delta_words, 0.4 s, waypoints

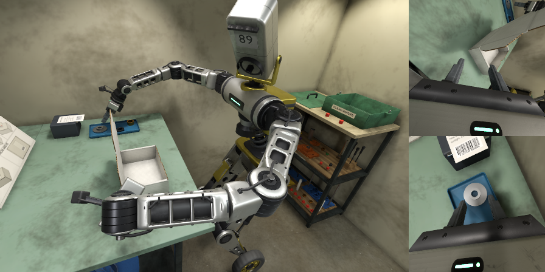R -495 527 986, -56 82 -12, -21 0 98, 50. L -187 451 388, -29 64 71, 41 -59 70, 56. Base. Camera 599, 4 52 85, 100 -7 0

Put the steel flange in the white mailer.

R left 31 down 45 near 13 tipaway 2 tipright 9 L right 0 B500500500
